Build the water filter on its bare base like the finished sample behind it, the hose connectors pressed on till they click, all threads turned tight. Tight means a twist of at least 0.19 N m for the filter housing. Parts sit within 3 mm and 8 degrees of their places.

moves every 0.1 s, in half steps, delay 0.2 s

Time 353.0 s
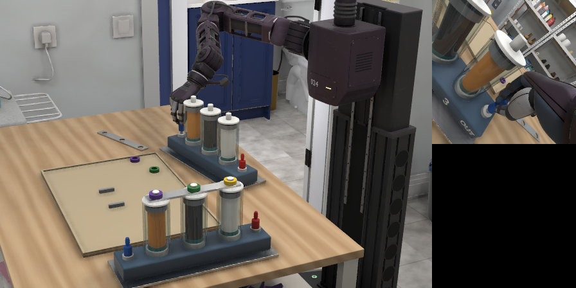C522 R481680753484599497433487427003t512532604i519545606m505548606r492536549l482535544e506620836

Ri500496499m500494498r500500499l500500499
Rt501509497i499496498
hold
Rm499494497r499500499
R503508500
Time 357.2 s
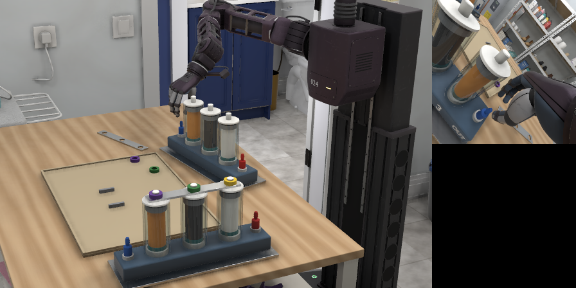C522 R481673752483598496433485427026t512518605i519562606m505553603r491535554l481533549e507619837

Ri495513496m501495476r500499501
Ri497505498m501498490
Rm500499495
Rm500500498
hold
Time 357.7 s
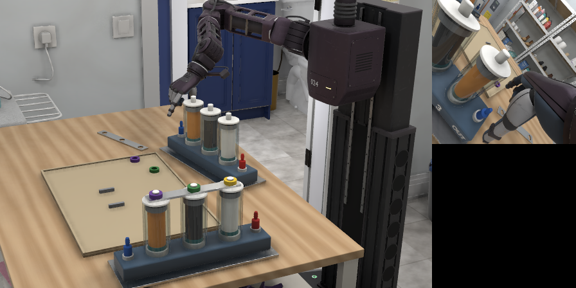C522 R481673752483598496433485427060t512490603i513589604m505536564r491534556l482533550e507619837

R493500500502500499500t500508500i499491499
R473500507500500497500t500513496i499483490
R449510515501500494500t500516490i500484489
R427526522502500493500t500512493i500495498e500500500
R410540527503500490500t500507498i500497501m500500498r500500498l500500499e495504494
R401546528503500490500t500501497i500500499m500500499r500500499l500499500e490514487
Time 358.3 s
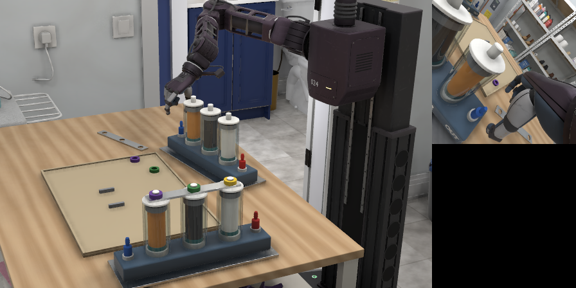C522 R476673754485599496433487427040t513502600i512572597m505536563r491534556l482533550e507619838

R398548531503500490500t500501499i501496496
R399548532503500490500t500504498i501495497m500500498r500500498l500500498
R401548531503500490500t500499498i500501498m500500501r500500501l501500500
R404546529501500492500t500499500i500501500m500500501r500500501
R416542525502500493500t500497498i499503499l500500501
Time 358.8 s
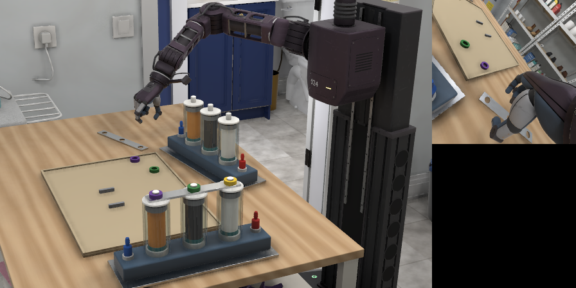C522 R453685761494600499432495426031t513509595i513569595m505536561r492534554l482532549e504621833

R437538519502500496500t500500501i500499499
R462530513500500497500t500504500i500496499m500500498r500500498l500500498
Rt500500499i500501500m500500501r500500501l500500501
R498502501m500500501r500500501l500500501
Ri500503500
